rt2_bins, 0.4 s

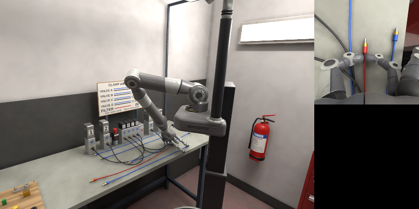R 229 -207 10, -29 -41 -86, -89 44 9, 2, tips 0 -20 156, 30 124 157, 0 5 160, -30 125 157. Base. Camera -36 1106 720, 29 -92 -27, -95 -30 2

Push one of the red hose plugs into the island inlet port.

0 128 128 148 128 128 128 255 128 145 118 128 120 134 128 106 109 128 120 134 128 128 128
